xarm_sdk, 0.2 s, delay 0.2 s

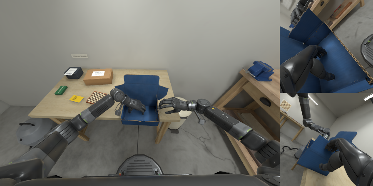R 387 -164 959, 10 73 -68, 8 67 73, 60, tips 15 10 125, 21 85 125, 4 84 125, -12 85 122, -27 83 111. L 420 16 877, 9 -2 -100, 7 100 -1, 81, tips 15 2 124, 21 -93 125, 4 -94 125, -12 -95 121, -28 -94 107. Base. Head -1 48. Camera 68 -3 1480, 67 -1 -74, -2 -100 0
right.set_servo_cartesian([386.9, -164.1, 958.9, 132.8, 0.4, 172.5])
right.set_gripper_position(532)
right.move_thumb(15.0, 9.5, 124.5)
right.move_index(21.3, 84.9, 125.5)
right.move_middle(4.1, 84.4, 125.4)
right.move_ring(-12.4, 85.2, 121.5)
right.move_little(-26.6, 83.5, 110.7)
left.set_servo_cartesian([420.1, 16.3, 876.6, -179.4, 5.2, 175.8])
left.set_gripper_position(716)
left.move_thumb(14.8, 2.3, 124.4)
left.move_index(21.2, -93.4, 125.1)
left.move_middle(3.9, -93.8, 125.3)
left.move_ring(-12.4, -94.6, 121.4)
left.move_little(-27.5, -94.2, 107.3)
base.move(0.0, 0.0, 0.0)
head.move(-1.0, 48.0)

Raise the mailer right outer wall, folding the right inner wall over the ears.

right.set_servo_cartesian([393.5, -122.4, 942.6, 136.5, 0.4, 175.7])
right.set_gripper_position(538)
right.move_thumb(15.3, 8.8, 124.5)
right.move_index(20.3, 85.9, 125.5)
right.move_middle(4.1, 84.5, 125.4)
right.move_ring(-12.4, 85.3, 121.4)
right.move_little(-27.2, 86.5, 109.4)
left.set_servo_cartesian([420.3, 17.7, 868.4, -179.7, 5.2, 175.8])
left.set_gripper_position(584)
left.move_thumb(14.7, -1.6, 124.4)
left.move_index(21.4, -92.9, 125.4)
left.move_ring(-12.3, -94.8, 122.0)
left.move_little(-27.8, -95.9, 107.5)
base.move(0.1, 0.0, 0.0)
